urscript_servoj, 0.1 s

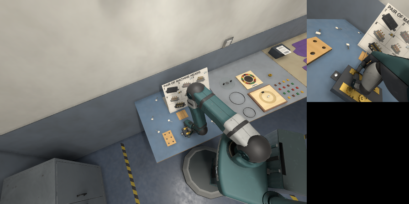R joints 40 83 123 -62 14, 329 -199 34, 10 11 -99, 62 -79 -3, 2, tips 18 34 106, 18 57 109, 7 45 63. Torso joints 969. Base. Camera 337 203 1205, 25 -43 -87, -95 -29 -13
servoj([0.7057, 1.4528, 2.1442, -1.0895, 0.2520])
rq_move(249)
set_thumb([0.018, 0.034, 0.106])
set_index([0.018, 0.057, 0.109])
set_middle([0.007, 0.045, 0.063])
set_torso([0.969])
set_base([0.000, 0.000, 0.0000])

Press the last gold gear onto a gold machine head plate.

servoj([0.7054, 1.4542, 2.1430, -1.0895, 0.2523])
rq_move(245)
set_thumb([0.018, 0.032, 0.107])
set_index([0.018, 0.059, 0.109])
set_base([0.000, 0.000, 0.0007])
